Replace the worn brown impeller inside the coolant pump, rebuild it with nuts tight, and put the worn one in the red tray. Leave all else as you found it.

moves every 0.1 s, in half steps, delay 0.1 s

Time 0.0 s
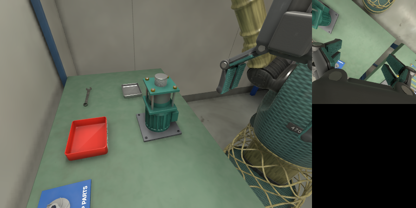C538 R545536290499600500559501419112e556469410

hold
B500500494
B500500479
B500500462
R498498504 B500500451
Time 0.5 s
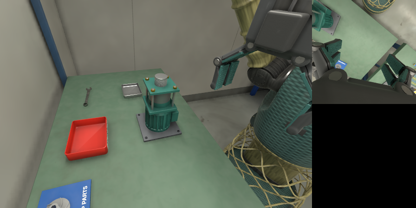C538 R540536298499600501554501416112e558469417

B500500450
B500500460
B500500479
hold
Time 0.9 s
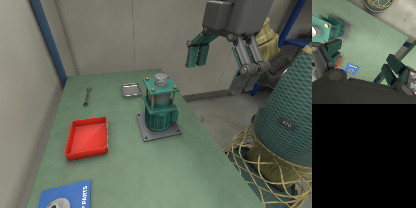C538 R532536316500600500544500410112e564469431

R502502496
R502500498
hold
hold
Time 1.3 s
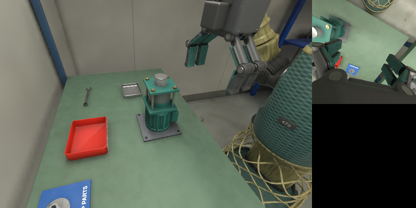C538 R533536315499600500544500410112e564469431

hold
R500496500
R500484500e500486500
R502472500e500470500
R502460500e500458500
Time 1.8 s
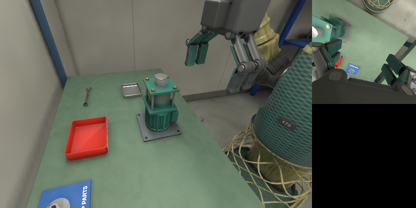C538 R532534315500600500544500410112e564466431

R502452500e502456500
R500446500e502456500
R500454498e502458500
R500458498e500458500
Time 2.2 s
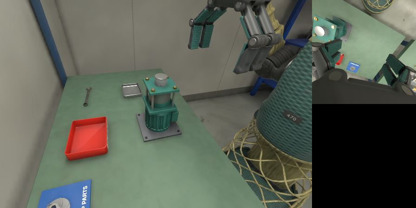C538 R533523315499600500544500410112e565456431

R500460500e500458500
R500458500e500458500
R502460500e500458500
R502458500e500458500
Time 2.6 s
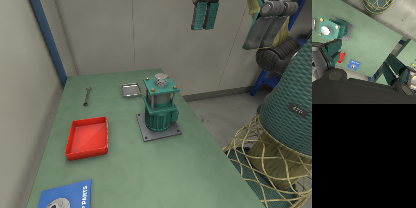C538 R533514315499600500544500410112e565447431

R500458500e500458500
R500456500e500458500
R500458500e500458500
R502460498e500458500
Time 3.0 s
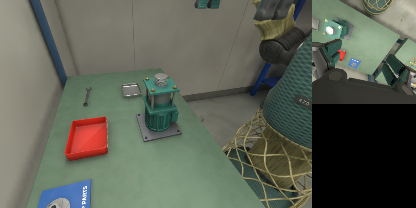C538 R533505315499600500544500410112e565438431

R502466498e498460500
R500476500e496466500
R500488500e496482500
hold
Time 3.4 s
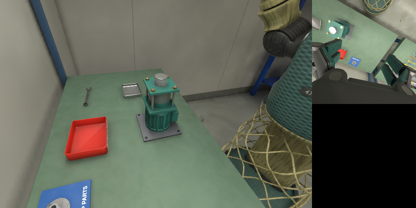C538 R533499315499600500544501410112e564431431

hold
hold
hold
R491524531500546500460
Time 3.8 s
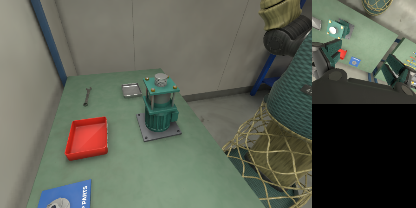C538 R533499315499600500544501410112e564431431

R481550564500592498460e541478539
R477562586500608498460e548476548
R474570595500610500460e552476544
R472574595500610500460e555474533
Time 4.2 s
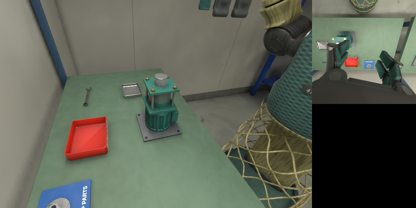C538 R528510329500600500482500402065e574426439

R472572595502612500461e556472521
R472570595502610500500e553472508
R472574595502610500500e552472494
R472574591502610500500e548472478
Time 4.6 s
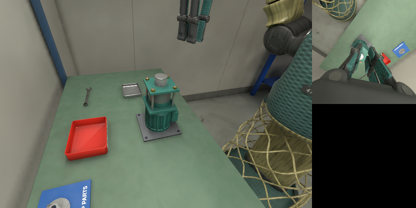C538 R522526350501600499415500447018e585421442

R473574589502610500500e543472460
R478570574502610502500e535472441
R483566558504608502500e526476424
R489556535504596500500
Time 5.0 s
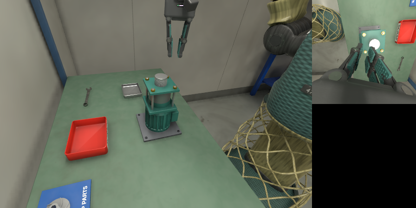C538 R517542368500600499404500527018e592416432

R495546514502578500500
R498526502500546502500
hold
hold
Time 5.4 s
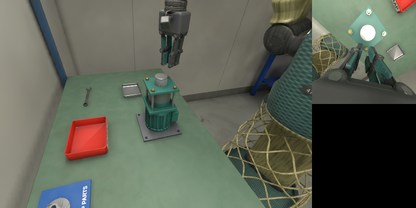C538 R516550371500600500427500568018e593414420

hold
hold
R502498498
R502498498
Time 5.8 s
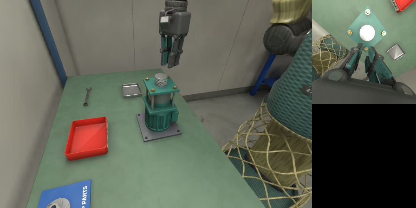C538 R516550371500600500426500568018e594414420

hold
hold
hold
R497520508e489504485
R491542515e479508464
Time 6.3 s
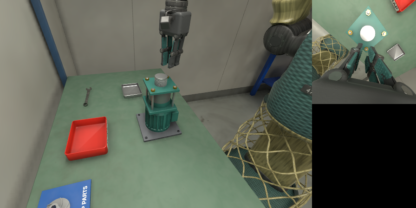C538 R516550371499600499426500568018e593414419

R493556511502498498500e479510442
R496556502e482510431
R500542500e487508445
R502528500e491506467
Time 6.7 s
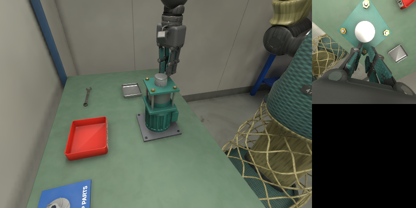C538 R514562373501600500426500567018e588416406

R502514502e497502484
hold
hold
hold
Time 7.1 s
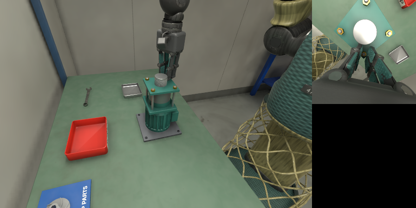C538 R514563373500600500426500567018e589416404

R502508500500500498491
R502508500500500498491
R502508500500500498491
R502506500500500500490
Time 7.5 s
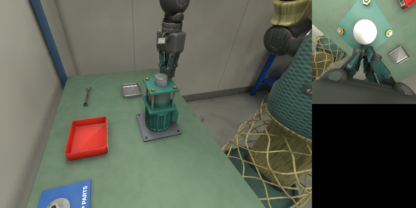C538 R514563373500600500426500567009e589416404

hold
hold
hold
hold
R500506500500452498500
